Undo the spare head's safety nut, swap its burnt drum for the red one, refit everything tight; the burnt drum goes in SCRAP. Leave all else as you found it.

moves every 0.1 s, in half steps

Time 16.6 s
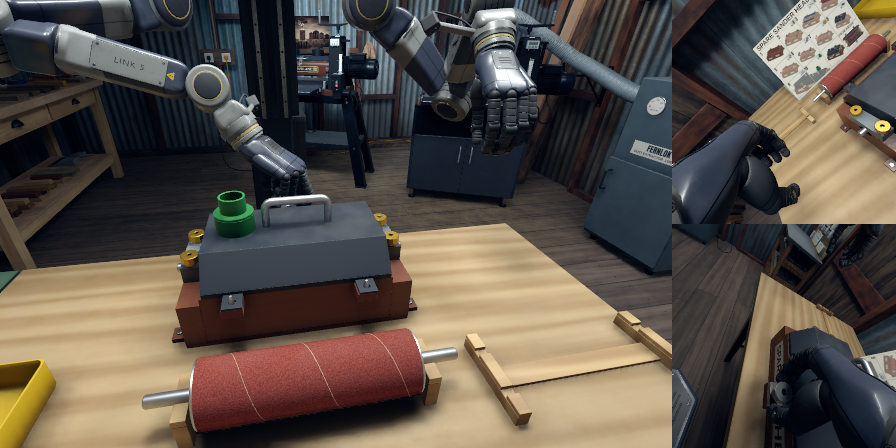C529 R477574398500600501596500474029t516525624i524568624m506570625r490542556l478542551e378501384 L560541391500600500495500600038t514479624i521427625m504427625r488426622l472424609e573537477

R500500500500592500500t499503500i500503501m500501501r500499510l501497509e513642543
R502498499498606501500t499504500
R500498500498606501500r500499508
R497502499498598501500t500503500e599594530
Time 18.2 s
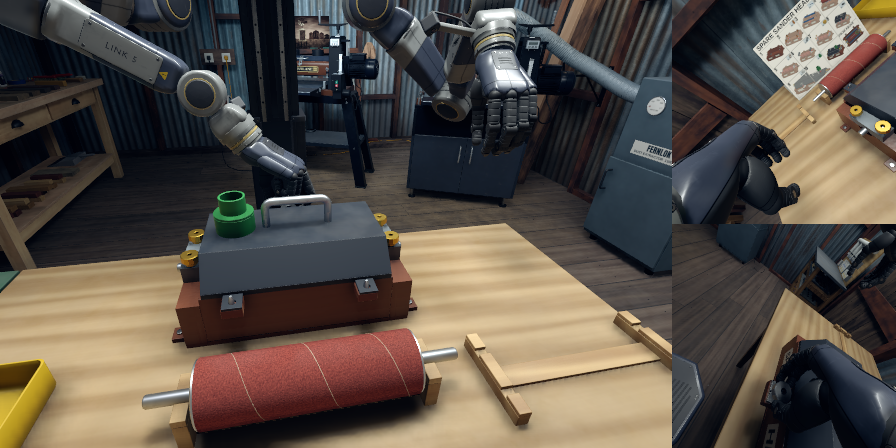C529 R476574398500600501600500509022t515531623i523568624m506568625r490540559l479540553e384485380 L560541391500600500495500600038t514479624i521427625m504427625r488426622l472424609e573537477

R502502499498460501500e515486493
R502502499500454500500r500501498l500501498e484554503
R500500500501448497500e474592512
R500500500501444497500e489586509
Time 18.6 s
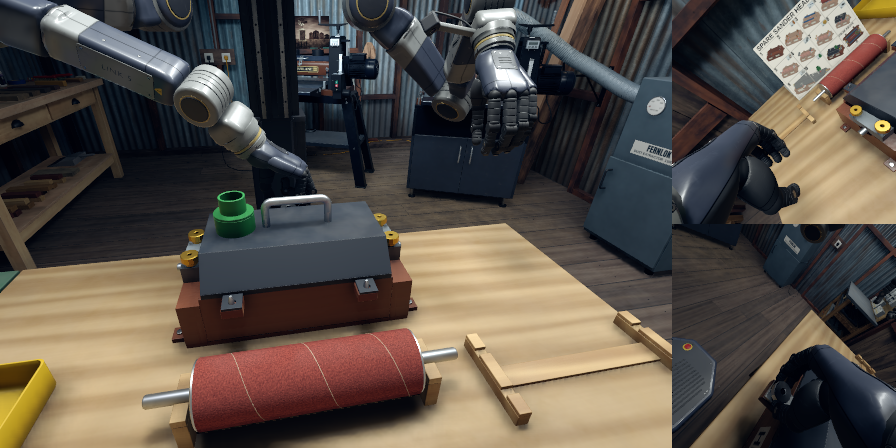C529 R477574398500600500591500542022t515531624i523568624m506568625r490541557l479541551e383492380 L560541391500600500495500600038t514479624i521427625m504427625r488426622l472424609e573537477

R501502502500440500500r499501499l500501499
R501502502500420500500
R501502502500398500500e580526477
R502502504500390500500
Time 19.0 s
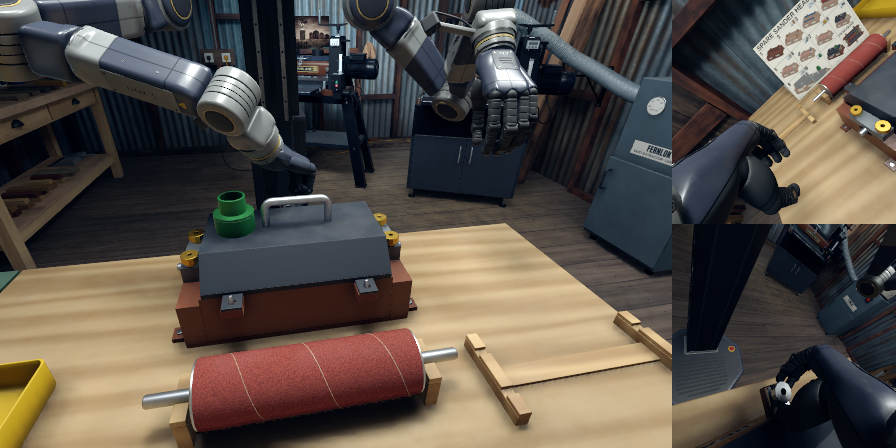C529 R477574397499600500547500588022t515531624i523568624m506568625r490542556l478542551e392502379 L560541391500600500495500600038t514479624i521427625m504427625r488426622l472424609e573537477

R502502504500388500500e610498477
R502502504500388500500
R502500504500388500500e613488493
R501502506500390500500e614468499
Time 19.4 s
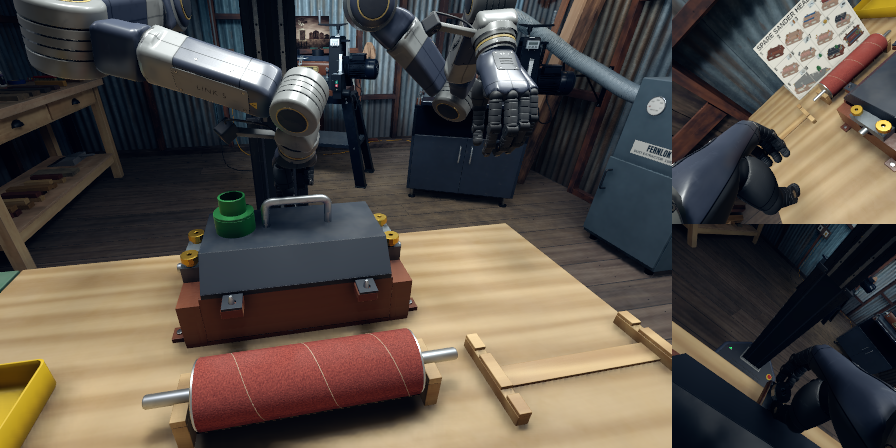C529 R477574397500600500467500594022t515530624i523567624m506567625r490542556l478542551e415501375 L560541391500600500495500600038t514479624i521427625m504427625r488426622l472424609e573537477

R501502506500390500500
R500500504500388500500e592476514
R498502505500390500500e577476516
R498502505500400500500
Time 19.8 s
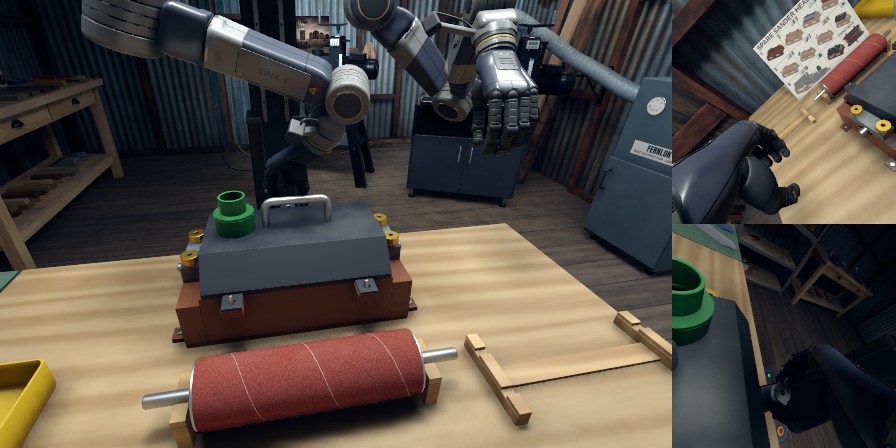C529 R478574398500600499409500541022t515530624i523567624m506566624r490542556l478542551e434495377 L560541391500600500495500600038t514479624i521427625m504427625r488426622l472424609e573537477

R497500503503420501500t499516495m501496499r500501499e545478513
R497502503503456501500
R497502503t499511497i499497500m501497499
R497502503500500500500t500503499i500499500m500499500r500499500
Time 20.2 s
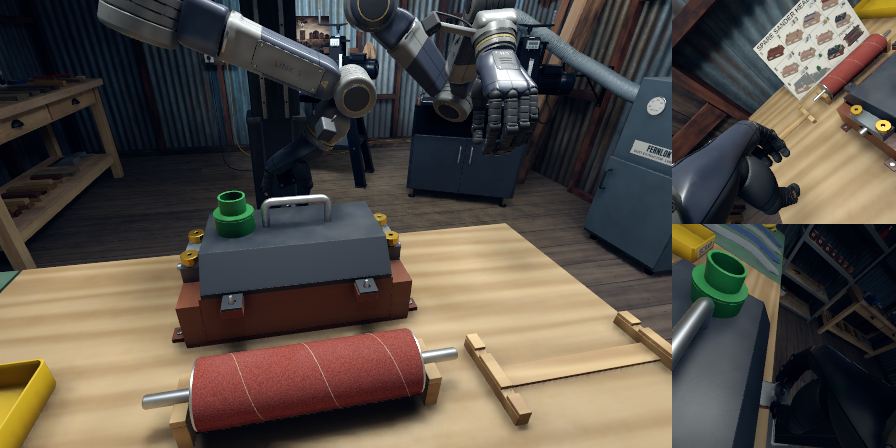C529 R478573398500600500401500515023t515529624i523567625m506567624r490543556l478542550e439493379 L560541391500600500495500600038t514479624i521427625m504427625r488426622l472424609e574537477

R497502503500504500500t501499500i500501500m499501500
Rt501498500i500503500m499502500
Rt500499500
Ri500501500
Rt500501500i500497500
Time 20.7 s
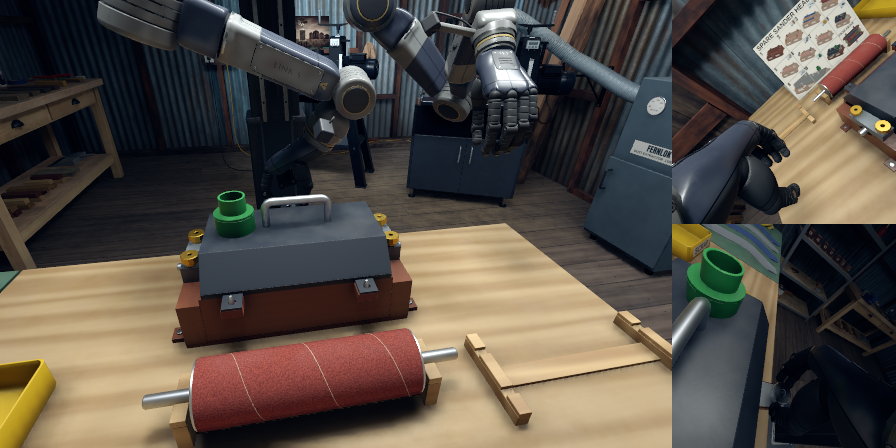C529 R477574398499600500401499516028t516526624i523570625m506569625r490542556l478542550e439493379 L560541391500600500495500600038t514479624i521427625m504427625r488426622l472424609e574537477

R498498501
hold
R498498501499522498500
R498498501499556498500
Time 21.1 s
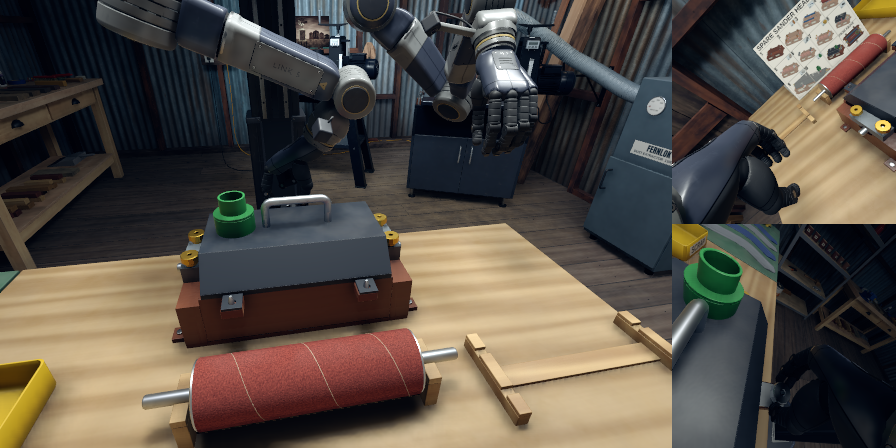C529 R478574398500600500403500523027t516526624i523567625m505569625r490542556l478542550e438493378 L560541391500600500495500600038t514479624i521427625m504427625r488426622l472424609e574537477

R498500501500582500500i500499499e460520489
R496500502500598500500
R496500502499606498500e425516485
R496500502499608498500
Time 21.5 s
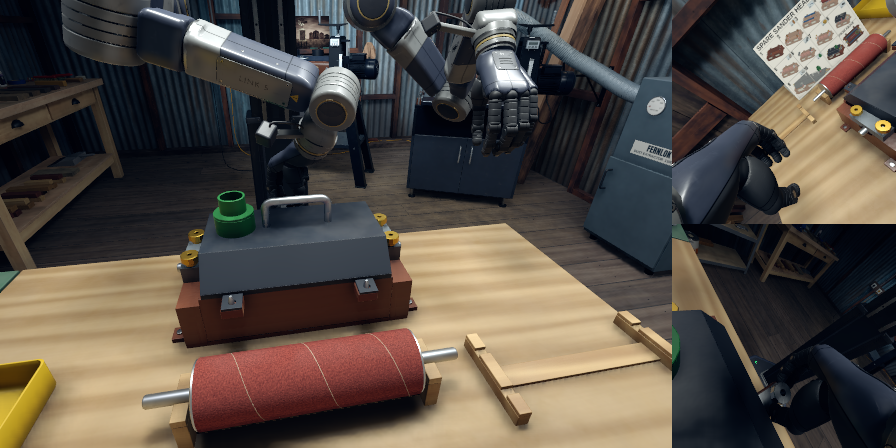C529 R477574398500600499441500581027t515526624i524567624m505569625r490542556l478542550e426498376 L560541391500600500495500600038t514479624i521427625m504427625r488426622l472424609e573537477

R496498500498606501500e407514494
R496498500498606501500e397510500
R496500502499608498500e391504507
R497500503499608498500i499498500
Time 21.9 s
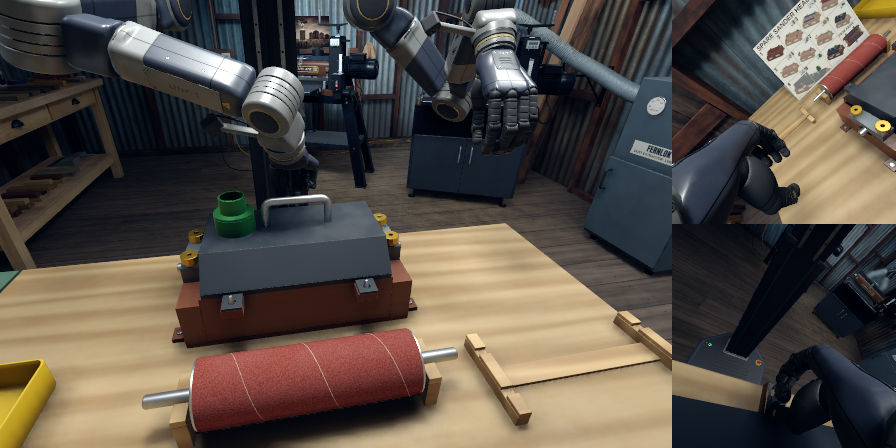C529 R477574397499600499519501598026t515527624i524567624m505569625r490542556l478542550e404500375 L560541391500600500495500600038t514479624i521427625m504427625r488426622l472424609e573537477

R496498502499608498500e402492520
R498498501499608498500
R498498501499592498500e439462516
R500498500499568498500
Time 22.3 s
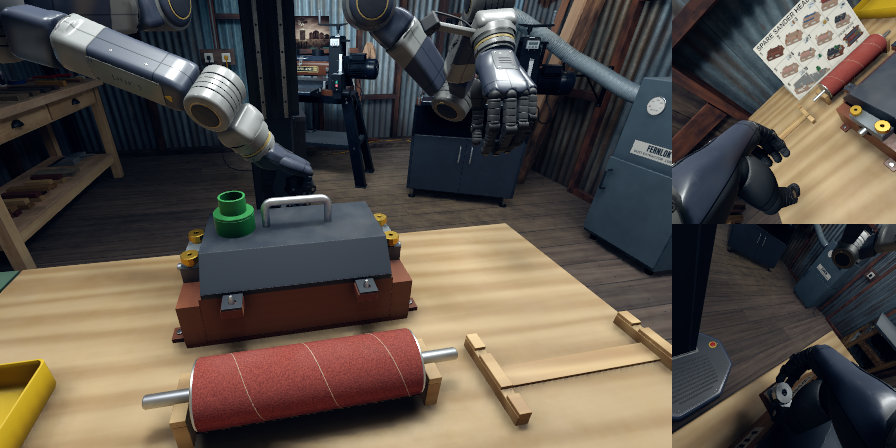C529 R477574398498600500582502557026t516527624i523567624m505569625r490542556l478542550e386495379 L560541391500600500495500600038t514479624i521427625m504427625r488426622l472424609e573537477

R500500500500554500500e495446498
R500500500498550501500m500499500
R498500501498546501500
R499498503500542500500e524450496
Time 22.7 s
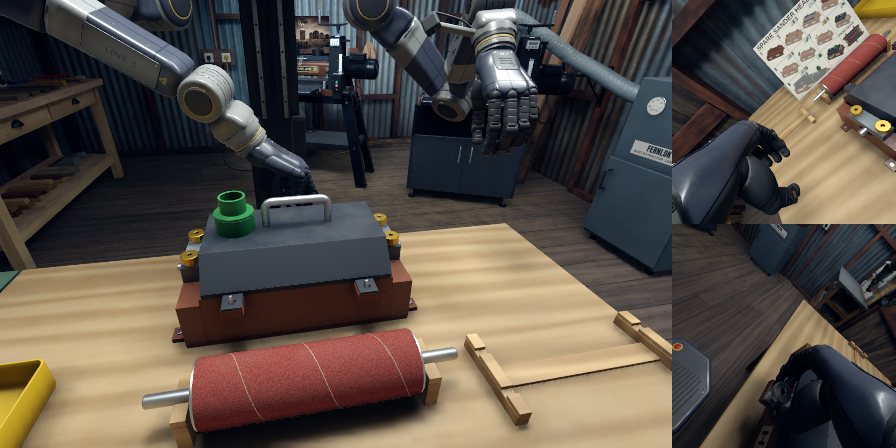C529 R477574398498600499598502522026t516527624i523568624m505569625r490542556l478542550e389480379 L560541391500600500495500600038t514479624i521427625m504427625r488426622l472424609e573537477

R497498503502536499500i500497499
R497500503499536498500e458562510
R498500501499536498500
R497498499499536498500
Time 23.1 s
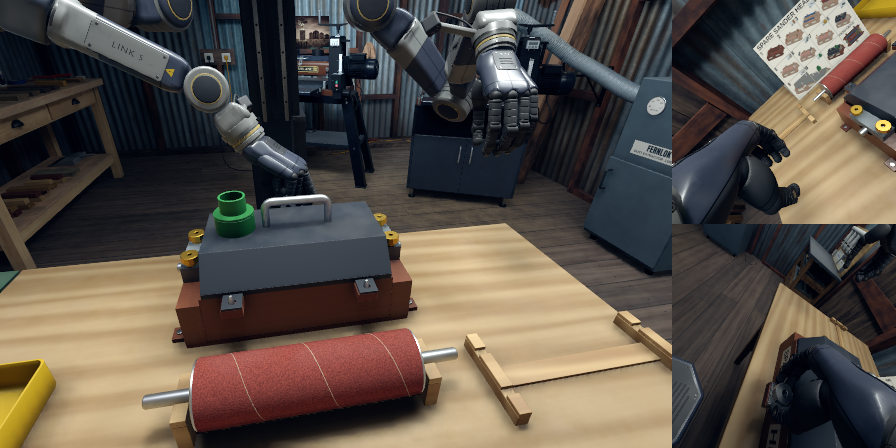C529 R477574398499600501600501495026t516527624i524566624m505569625r490542556l478542550e383489380 L560541391500600500495500600038t514479624i521427625m504427625r488426622l472424609e574537477

R498500501498542501500
R498502501499568503500
R498500501498596501500t499504500i500503501m501501500r500498510l501497509e516642536
R499496498497608499500i500504501
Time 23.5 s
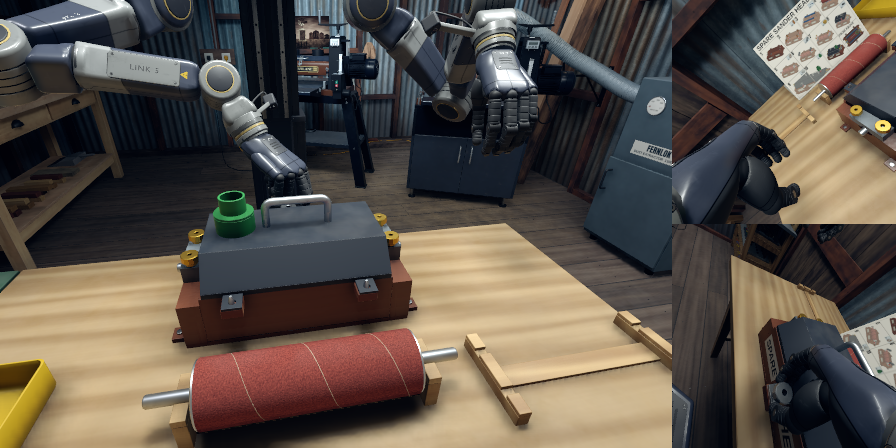C529 R477574399498600501585502447026t515528624i524567624m506570625r490541558l478540552e381515387 L560541391500600500495500600038t514479624i521427625m504427625r488426622l472424609e573537477

R499496498496608500500e588616526
R497500499496598502500t501503499i500500501m500499500
R497504497499572503500t502509498i500496500m499496499r500501498l500501499
R495504498500508504500t503515496i499493499m499493498r500500497l501500497e510504498
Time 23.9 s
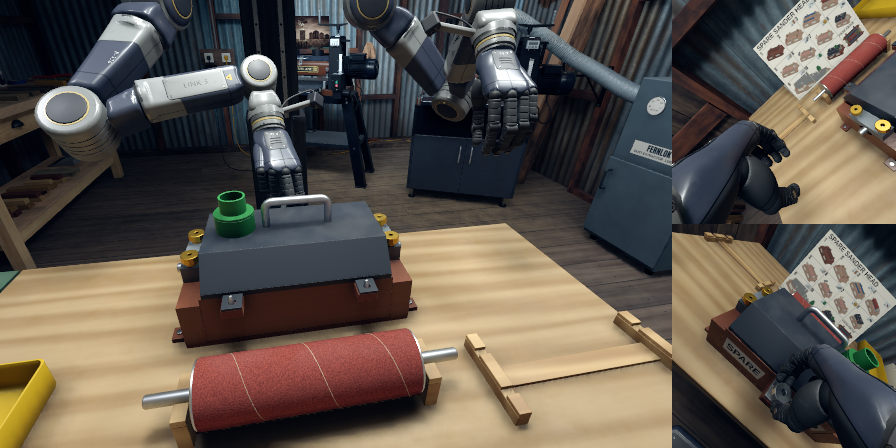C529 R478573399501600501531500405024t515530624i524569625m507569625r490540565l479539559e398536393 L561541391500600500495500600038t514479624i521427625m504427625r488426622l472424609e573537477

R495504498500444504500t502515495i499493498m499493497r500500497l501500497
R494504496501408502500t501516495i499493498m499491497r500500497l501501497e408410471
R495504498503392501500m500493498r500500497l501501497
R495504498503388501500t498516495i500495499m500493498r500500497e432358467
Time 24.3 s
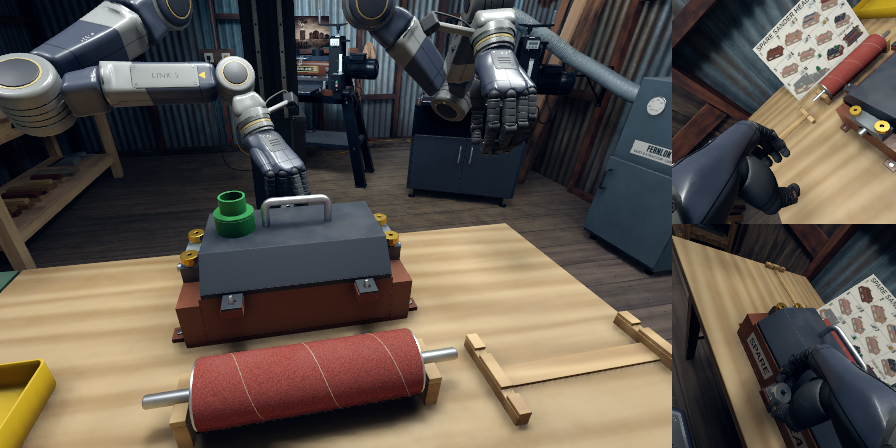C529 R477573399499600500578501437021t518531624i523566625m506568624r490540561l479540555e383519388 L560541391500600500495500600038t514479624i521427625m504427625r488426622l472424609e573537477

R495504498501396502500r500501497l500500498
R497502497500422500500
R497502497501448497500t497515495i499495499m500492498r500501497l500500498e524392476
R497502499502460499500
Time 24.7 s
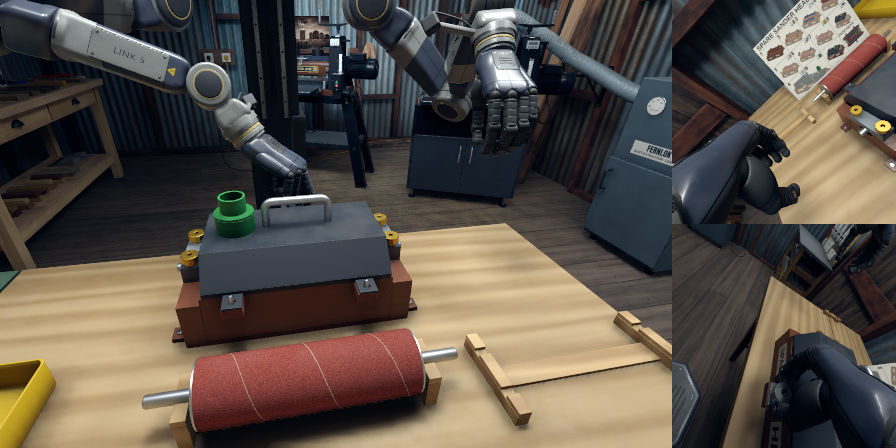C529 R477573399498600500600502492021t517531624i524566625m506568624r490541558l479540553e382491381 L560541391500600500495500600038t514479624i521427625m504427625r488426622l472424609e573537477

R499502498500462500500e551408481
R500502496500462500500r500501499l500501499e539438489
R499502494500460500500e505496498
R500502496499454498500e472564506
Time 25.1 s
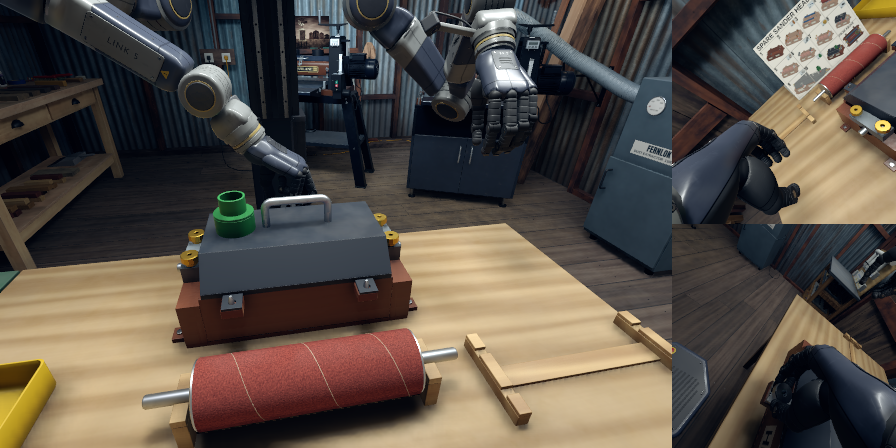C529 R477573398497600500598503521021t516531624i524566625m506568624r490542557l479541551e388480379 L560541391500600500495500600038t514479624i521427625m504427625r488426622l472424609e573537477

R500502496499450498500i499496499r499501499l500501500e467596510
R500502496499448498500
R503502497500442500500
R503502497500420500500
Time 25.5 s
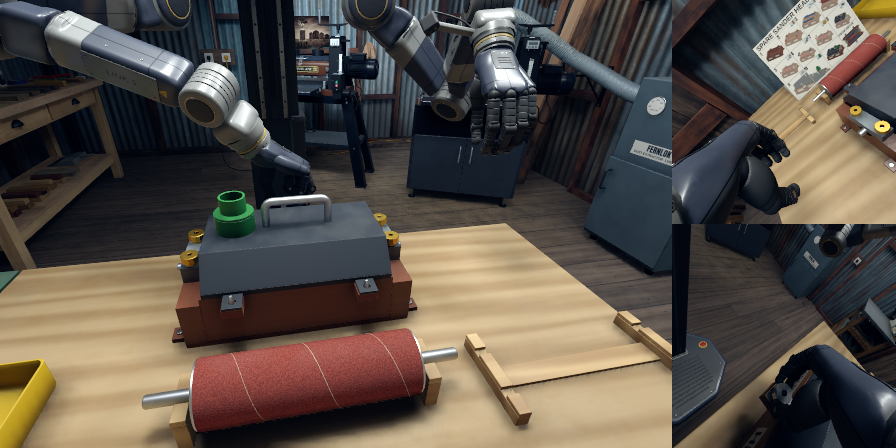C529 R476573398498600500582502557021t516531624i523566625m506568625r490542556l478541551e385497380 L560541391500600500495500600038t514479624i521427625m504427625r488426622l472424609e573537477

R503502497500400500500e572534481
R504502498502390499500e599514475
R504502500502388499500
R505500502502390499500e614494486
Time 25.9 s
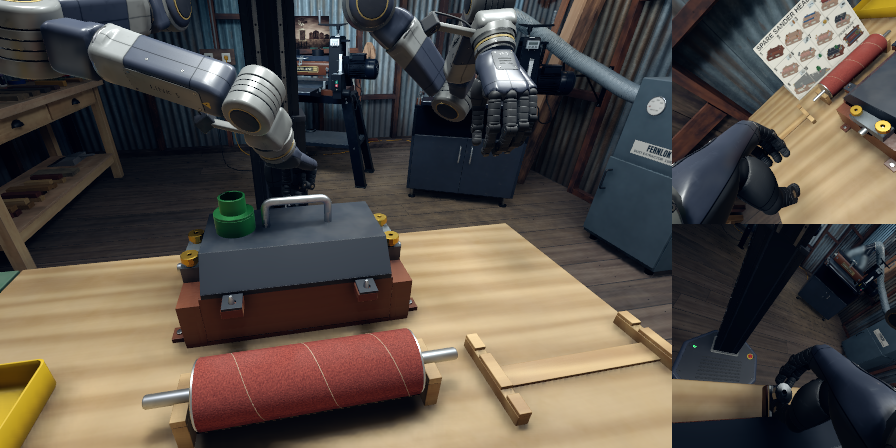C529 R476573397499600499517501598021t516531624i523566625m506568625r489542556l478542551e403502376 L560541391500600500495500600038t514479624i521427625m504427625r488426622l472424609e573537477

R506502504502390499500
R504502505500388500500t497516495r500501500e610474501
R504500505502388499500e604468508
R503500507502388499500e592474514
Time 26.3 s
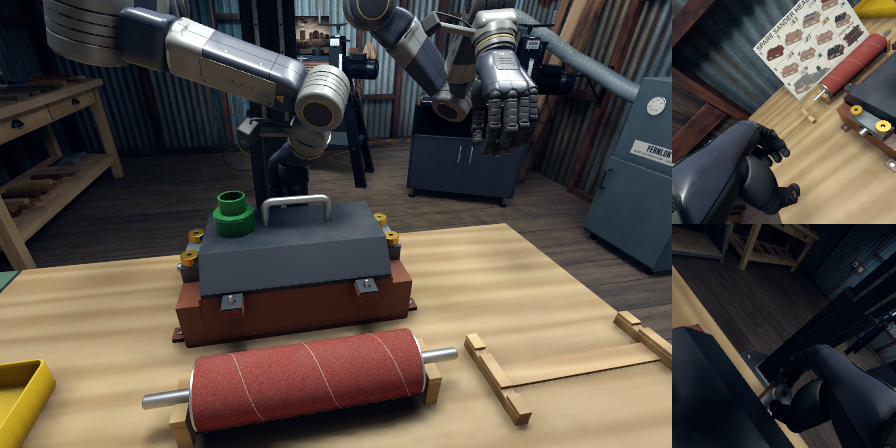C529 R477573397499600499439500579021t516530624i523565625m506567624r490543556l478542551e426497376 L560541391500600500495500600038t514479624i521427625m504427625r488426622l472424609e573537477

R503500507502392499500e573478515
R501500508502402499500e559476515
R500500509502426499500t497511497i500498500m500495499
R499500507502490499500t499503500i500499500m500498500
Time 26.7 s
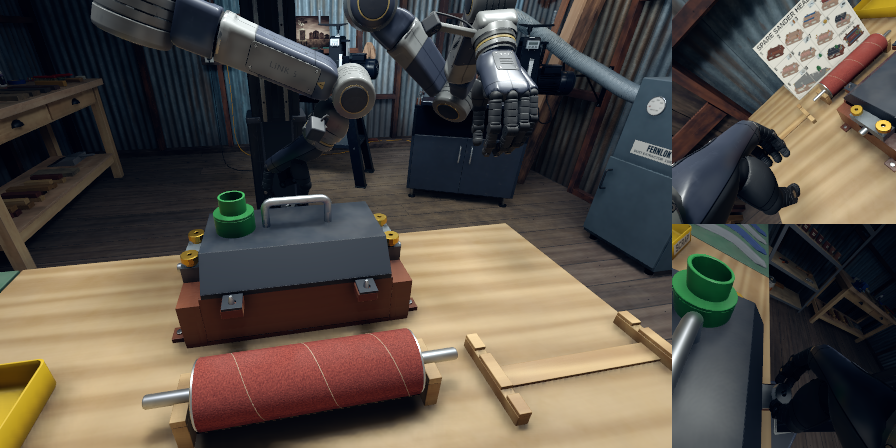C529 R478573397500600499402500522022t516530624i524566625m506567625r490543556l478542551e438493378 L560541391500600500495500600038t514479624i521427625m504427625r488426622l472424609e573537477

R499502507502554499500t500499500i500501500m500501500e475512494
R498502505501590497500t500498500i500502500m500502500
R499500503499604498500i500502500m500503500e439518486
R498498501500610500500m500501500
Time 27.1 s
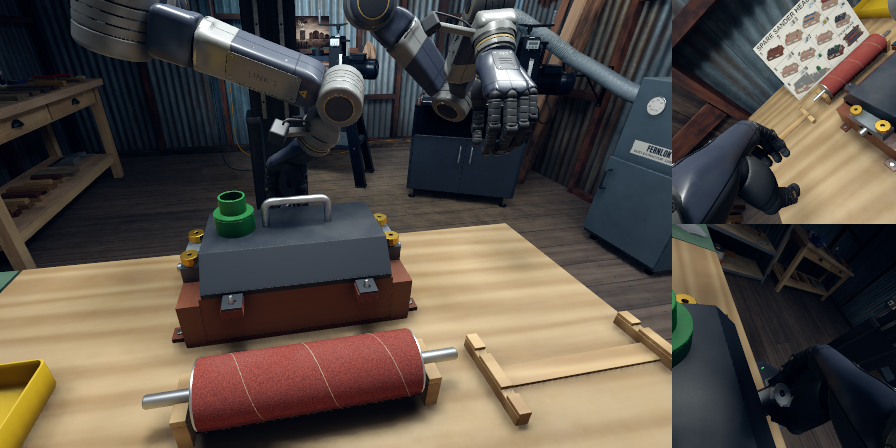C529 R477573398499600499430500571028t515525624i524568625m506570625r490543556l478542551e429497376 L560541391500600500495500600038t514479624i521427625m504427625r488426622l472424609e573537477

R499498498499612498500m500499500e412514489
R499498498499610498500t501502499
R498496501499610498500e393504502
R498496501498610496500i499499500
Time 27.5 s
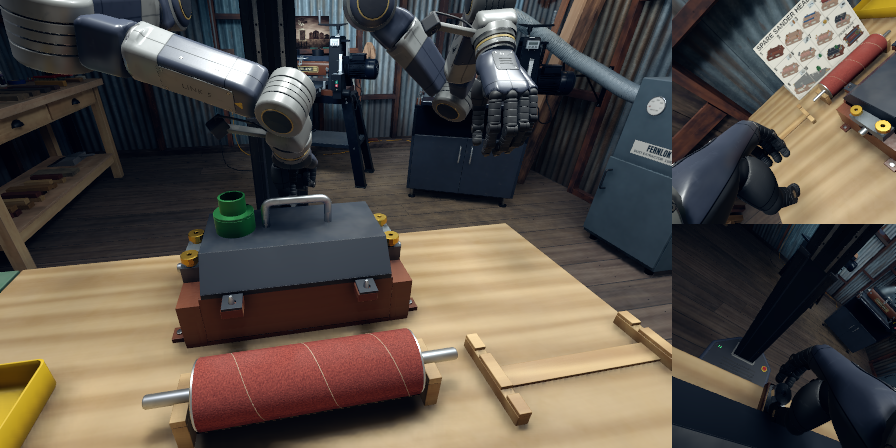C529 R477573398498600499505501600027t516526624i524568625m506569625r490543556l478542551e408500375 L560541391500600500495500600038t514479624i521427625m504427625r488426622l472424609e573537477

R498496501498610496500e396494516
R498498501499610498500e403476519
R497496499499604498500t501501500
R500496500499584498500
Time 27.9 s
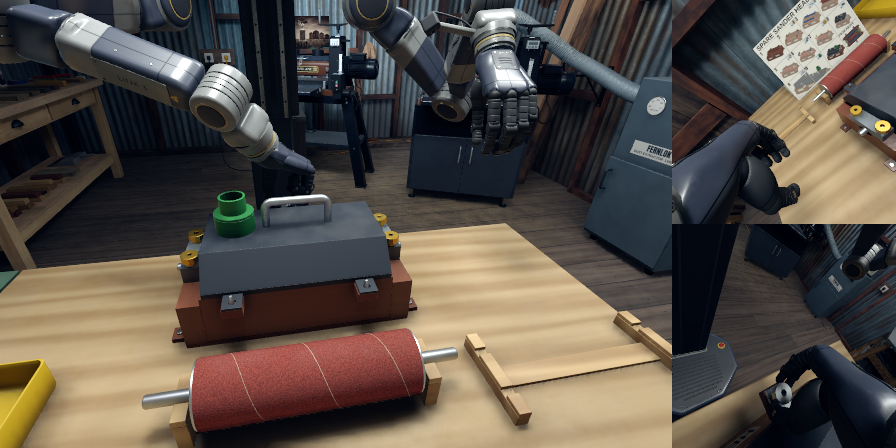C529 R477573398498600499576502565027t517527624i523568625m506569625r490543556l478542551e388496379 L560541391500600500495500600038t514479624i521427625m504427625r488426622l472424609e573537477

R500498500499564498500i500500499e480450505
R498500501498554501500t499500500e511424495
R498500501498550501500e533408491
R500498500499544498500i500499500e535426495
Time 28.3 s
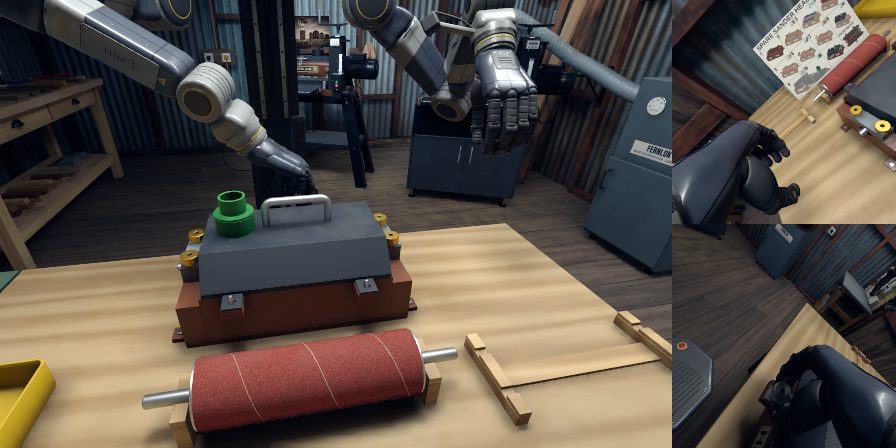C529 R477573398498600499597503526027t516527624i523569624m506569625r490543556l478542551e389480378 L560541391500600500495500600038t514479624i521427625m504427625r488426622l472424609e573537477

R499498503502538499500e513468499
R496498506502534499500i500498500e476530504
R497500503500534500500
R498500501499536498500
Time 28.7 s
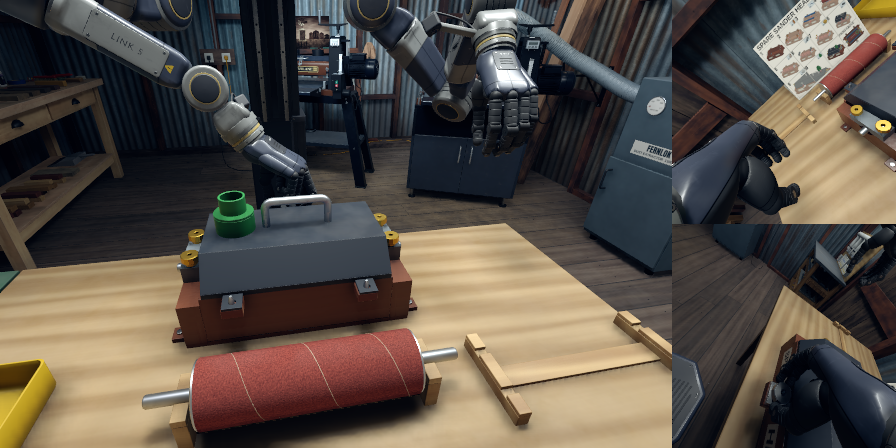C529 R477573398498600501600502499027t516527624i523568625m506569625r490543556l478542551e386484379 L560541391500600500495500600038t514479624i521427625m504427625r488426622l472424609e573537477

R498498501497536499500m500499499
R499500503498550501500
R501500502498580501500e495632528
R500498500498604501500
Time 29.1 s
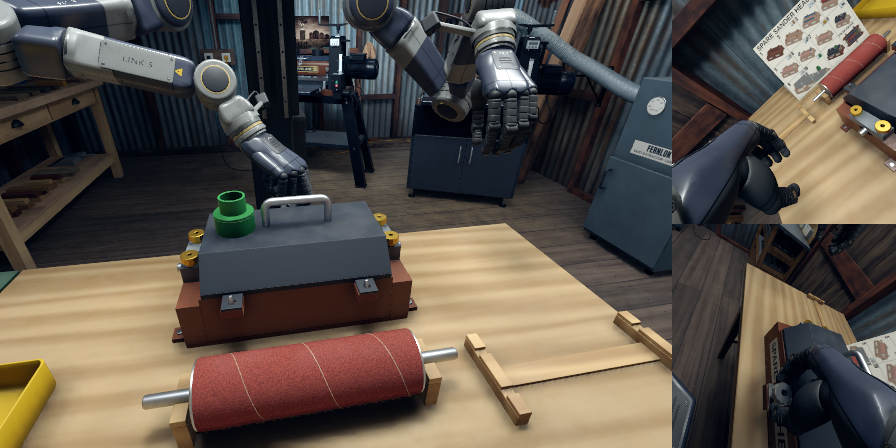C529 R477573399498600501591502458027t516527624i523568625m506569624r490543556l478542551e380508385 L560541391500600500495500600038t514479624i521427625m504427625r488426622l472424609e573537477

R499498498497610499500e571630525
R498500501498604501500e595598516
R498500501497594503500e603570509
R496502500497566503500t499502501i500503501m500502501r500497510l501497508
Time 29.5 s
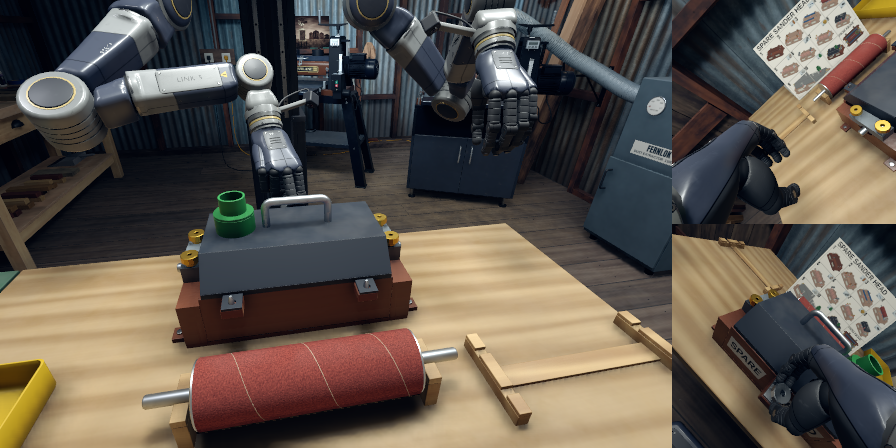C529 R478572398500600501535501406026t516527624i523567625m507569624r490543556l478542551e398531389 L560541391500600500495500600038t514479624i521427625m504427625r488426622l472424609e573537477

hold
Rt499503501
Rt500502499i500499499m499500500
Rt500508497i500495499m499497499r500500499l500501499
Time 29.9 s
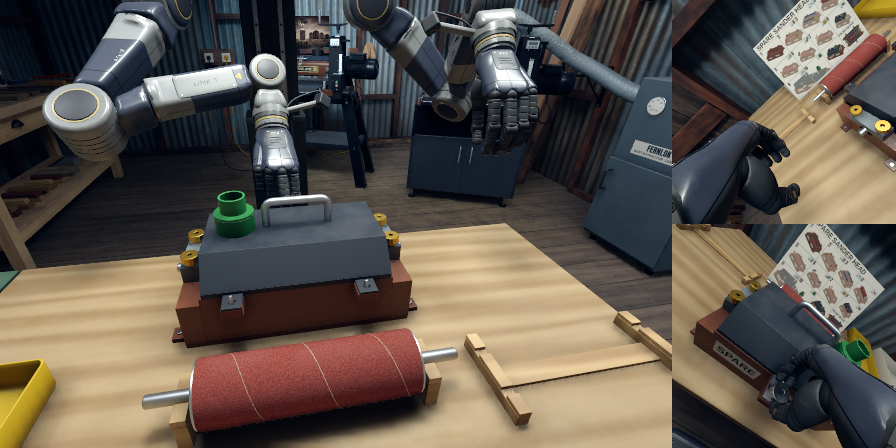C529 R477573398499600500523500403026t515528625i523570625m507569625r490540566l479538559e402533390 L560541391500600500495500600038t514479624i521427625m504427625r488426622l472424609e573537477

Rt501514495i499492498m499494498r500500497l501500497
Rt501516495i499492498m500494498l501500497
R498500501502480499500r500500497l501501497
R498500501502448499500r500500497l501501497
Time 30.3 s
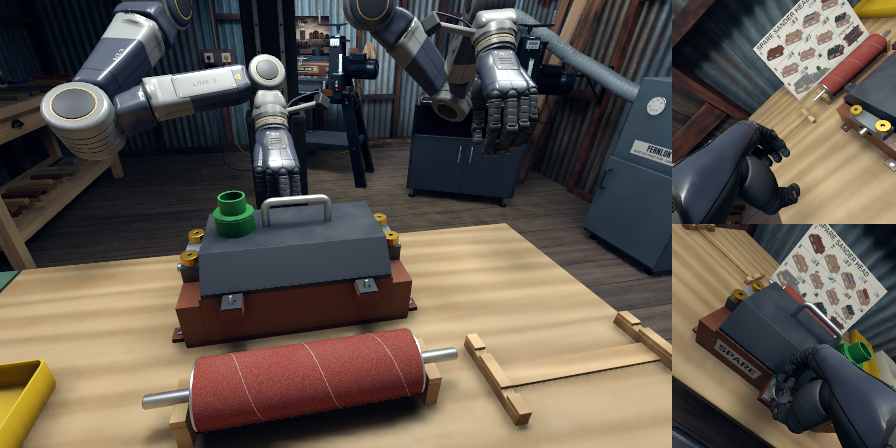C529 R477573398499600501529501404023t515530624i523568625m506567624r490540563l479539556e400532389 L560541391500600500495500600038t514479624i521427625m504427625r488426622l472424609e573537477

R498500501500420500500e417424476
R498500501502400499500r500500497l500500498
R498500501503392501500e418374478
R497500503503392501500r500501497l500501498
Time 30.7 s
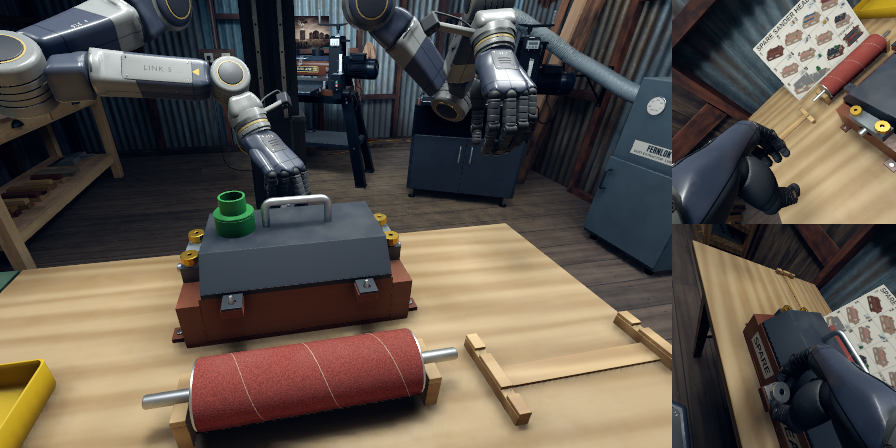C529 R477573398498600500584502445022t516530624i523568625m506567624r490540559l479540553e382511385 L560541391500600500495500600038t514479624i521427625m504427625r488426622l472424609e573537477

R499500503502410499500e496354471
R501498502503444497500
R499498503501468497500i499493499r500501498l500501499
R499498503502476499500
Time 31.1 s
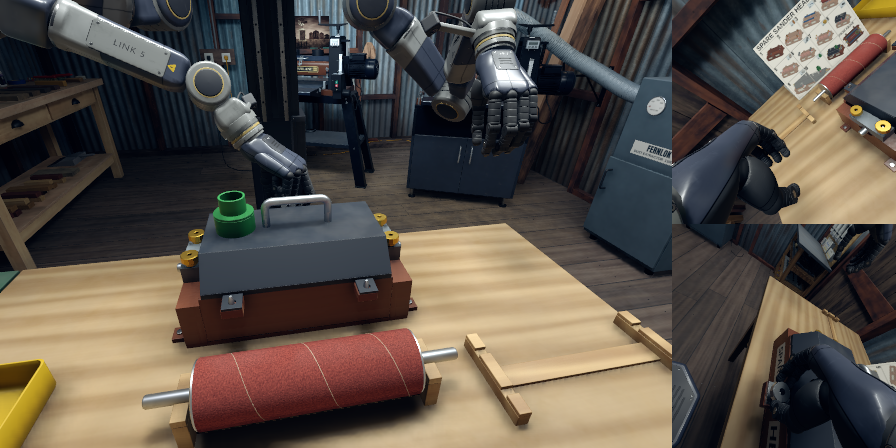C529 R477573398498600500600502490022t516530624i523568625m506567624r490541557l479541552e383488380 L560541391500600500495500600038t514479624i521427625m504427625r488426622l472424609e573537477

R499500503502478499500
R500500504500478500500t500514496r500502499
R500500504500478500500
R498500505500478500500e556434497
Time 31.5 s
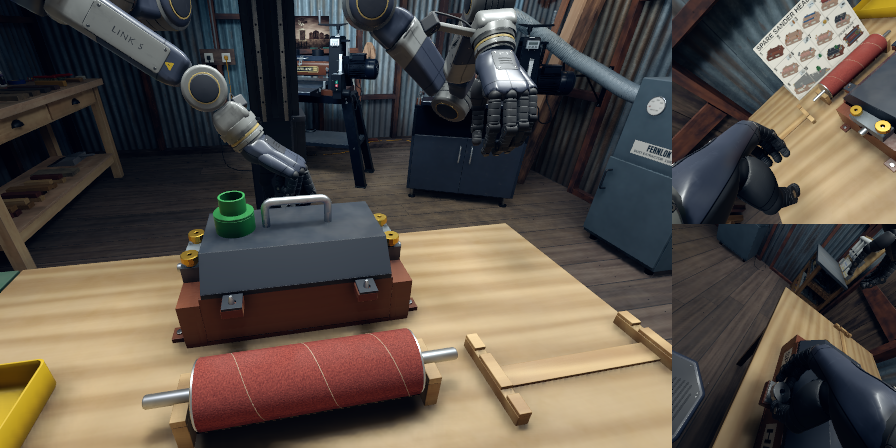C529 R477573398498600500600502507022t515530624i523568625m506567624r490543556l478541551e392474378 L560541391500600500495500600038t514479624i521427625m504427625r488426622l472424609e573537477

R501500502500478500500e537462499
R500500500500478500500
R499500503500466500500
R499500503500452500500e433626506
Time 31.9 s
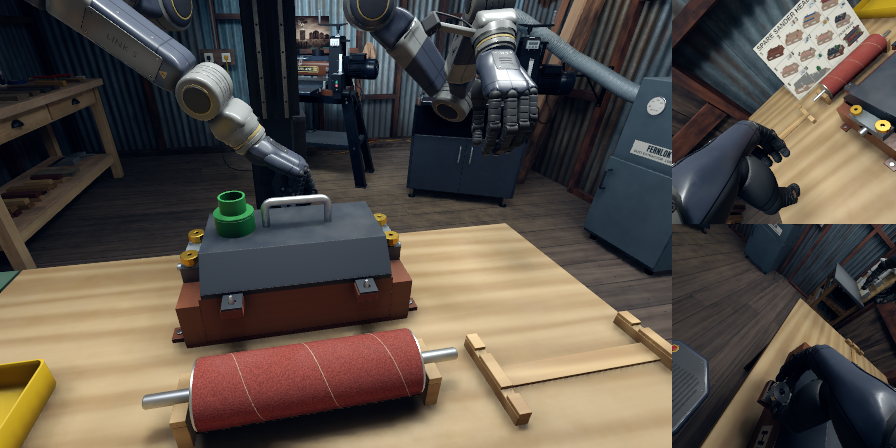C529 R477573398498600499596502527022t516529624i523567625m506566624r490543556l478541551e390477378 L560541391500600500495500600038t514479624i521427625m504427625r488426622l472424609e573537477

R498500501500442500500e462618508
R499500503503434501500
R499500503501416502500
R499500503500400500500e569536482
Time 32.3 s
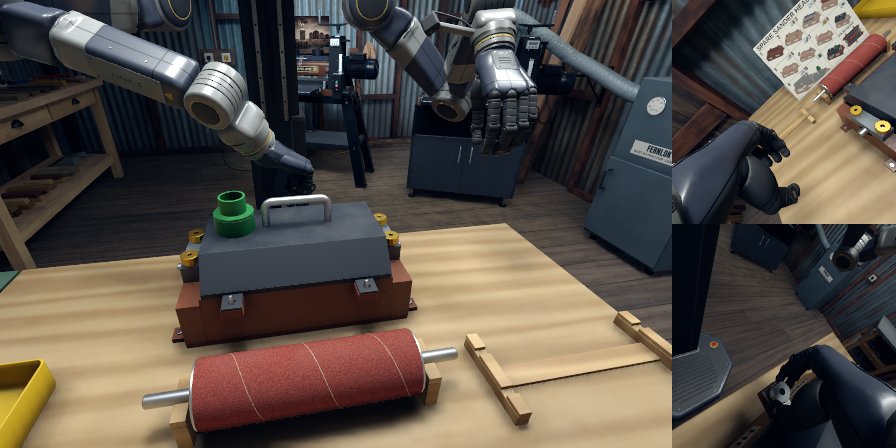C529 R477573397498600499570502571022t516530624i523568625m506567624r490543556l478541551e389497379 L560541391500600500495500600038t514479624i521427625m504427625r488426622l472424609e573537477

R499500503502392499500
R500500504501390502500e605504481
R500500504501390502500
R500500504500390500500e612490496
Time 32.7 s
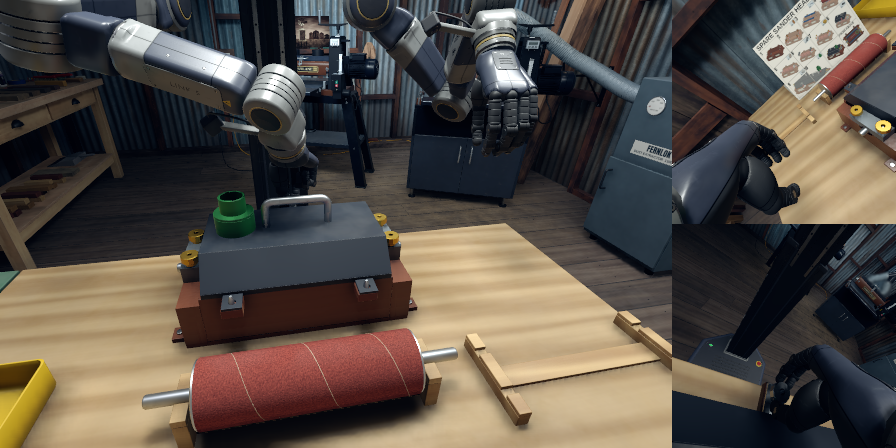C529 R477573397499600499495500600022t516530624i523568625m506567624r490543556l478541551e411499375 L560541391500600500495500600038t514479624i521427625m504427625r488426622l472424609e573537477

R498500505500392500500e606476502
R497500503500392500500t499515496e598472508
R497500503500390500500
R497500503498392501500e571480516
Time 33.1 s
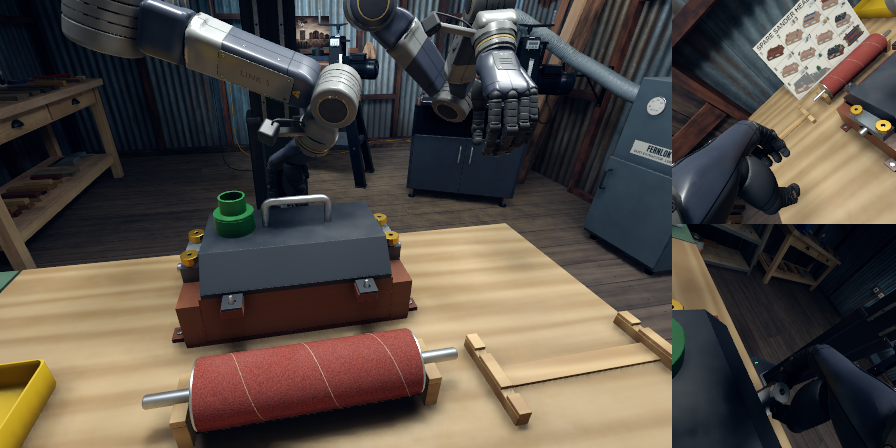C529 R478573398500600500424500565022t516530624i523568625m506566624r490543556l478541551e431495376 L560541391500600500495500600038t514479624i521427625m504427625r488426622l472424609e573537477

R497498503498402501500
R496500502498428501500t499511497i499495499m500497499e538480511
R496500502498494501500t500503500i500498500m500499500
R496500500497556499500t500499500i500501500m500501500e474510492
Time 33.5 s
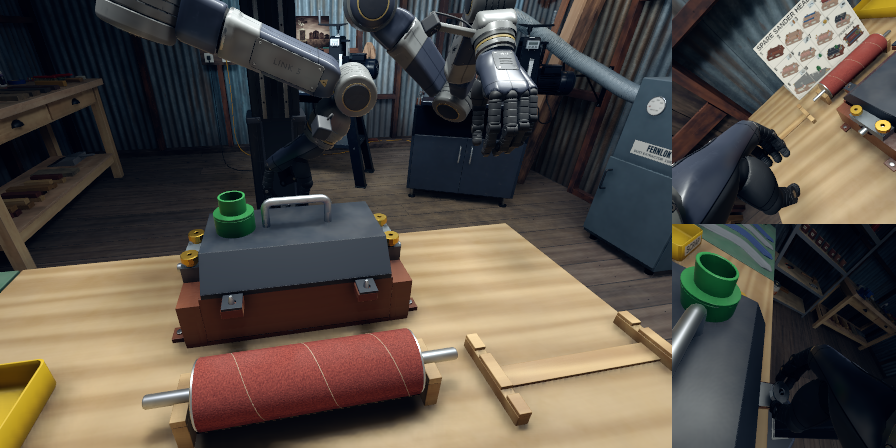C529 R478573398499600500403499526023t516529624i524568625m506567624r490543556l478541551e439492378 L560541391500600500495500600038t514479624i521427625m504427625r488426622l472424609e573537477

R494500501499590498500t500498500i500502500m500502500
R496500500499604498500t501498500e434518484
R495500498497608499500
R497500499497610499500i500499500m500499500e407516489
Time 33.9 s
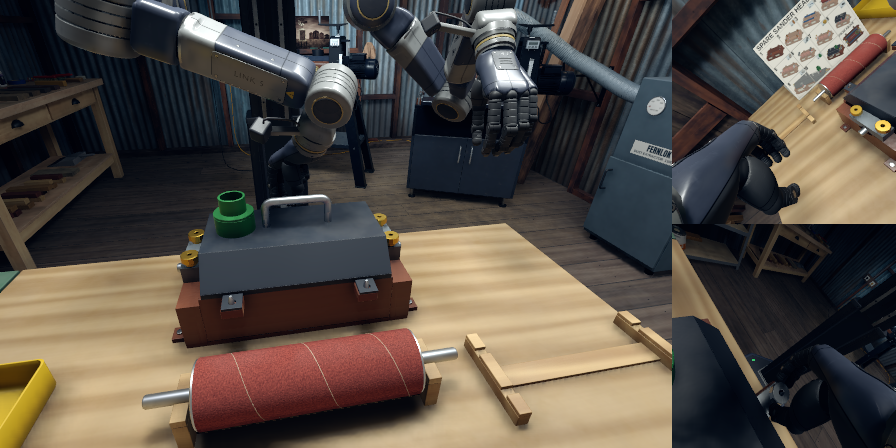C529 R478573398500600499446501584029t516526625i524570625m506569624r490543556l478541551e425496375 L560541391500600500495500600038t514479624i521427625m504427625r488426622l472424609e573537477

R496500502500610500500i500499500e401510494
R496498502500608500500t500498500m500499500r500498504l500500502
R496498500497608499500i500501500m500501501l500500503e392504509
R496498502497608499500r500499504e393490515
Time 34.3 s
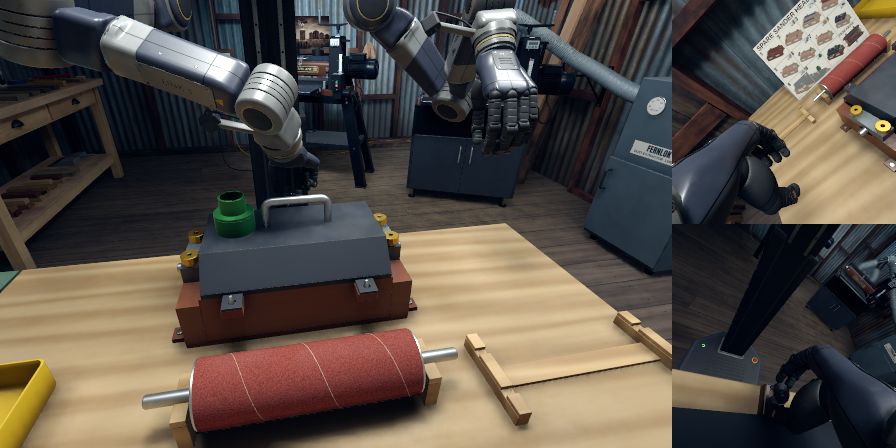C529 R477573397498600499526501596029t516525625i524569625m506568624r490542559l478541553e402498375 L560541391500600500495500600038t514479624i521427625m504427625r488426622l472424609e573537477

R496500502499608498500t499499500r500499504l501498504e403476519
R496500502499604498500m500501500r500499505l501498504
R496498502499584498500l500500503e456456513
R497498503499564498500l500500502
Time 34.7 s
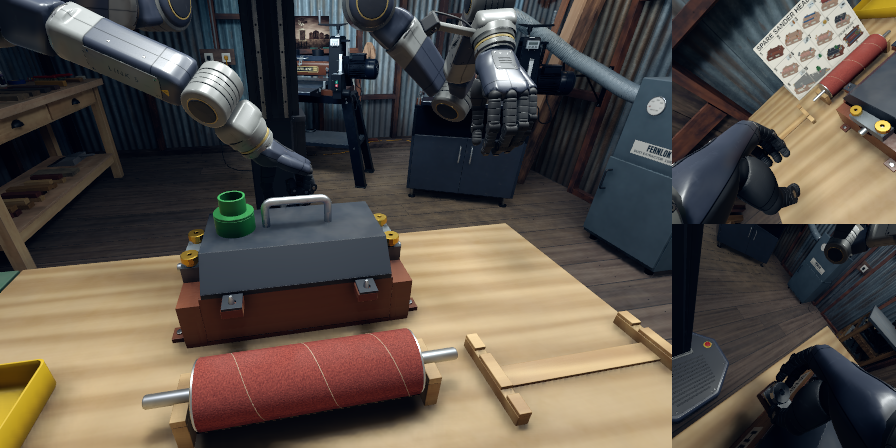C529 R477573397498600500585502553031t515524625i524570625m506570625r490540564l479540557e387490379 L560541391500600500495500600038t514479624i521427625m504427625r488426622l472424609e573537477

R499500503498556501500r500500502l500500502e516424497
R499500503498550501500e552396494
R501498502499538498500
R501498506502526499500l500499501e551438501
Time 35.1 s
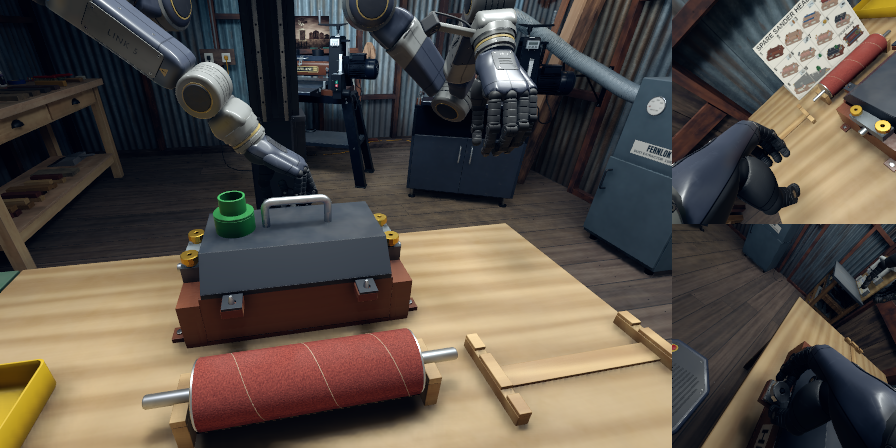C529 R477573397498600499598502519031t515524625i524570625m506570625r490540566l479540559e395470378 L560541391500600500495500600038t514479624i521427625m504427625r488426622l472424609e573537477

R497498508502520499500e503500501
R498500505502520499500
R498500501499522498500
R497498499497522499500
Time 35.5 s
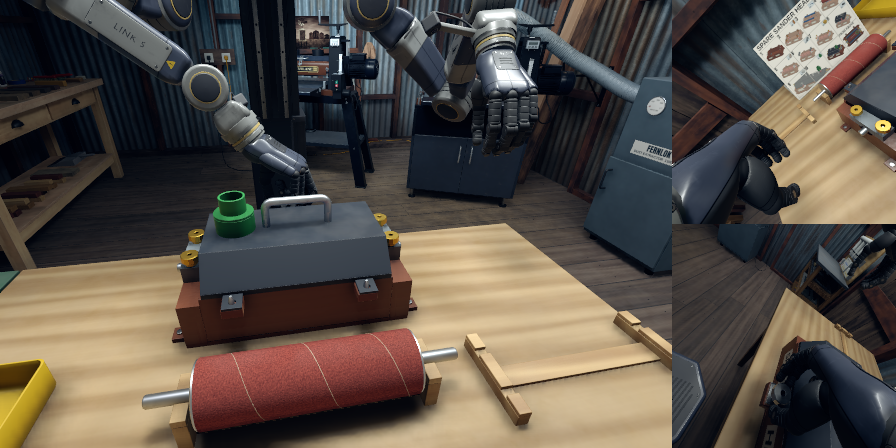C529 R477573398498600500600502503031t515524625i524570625m506570625r490540566l478539560e390477379 L560541391500600500495500600038t514479624i521427625m504427625r488426622l472424609e573537477

R500498500498522501500
R500500500500520500500
R499500503500520500500
R499498503500522500500
